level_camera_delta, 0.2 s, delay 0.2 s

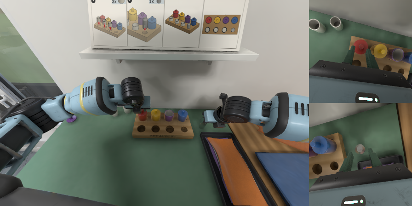R 273 426 334, 1 88 47, 100 0 -3, 46. L -72 386 381, 1 88 47, 100 0 -2, 33. Base. Head 8 42. Camera 507, 0 67 74, 100 0 0

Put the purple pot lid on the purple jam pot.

R500500500500500500500 L452504502499495500500 B500500500 E500500
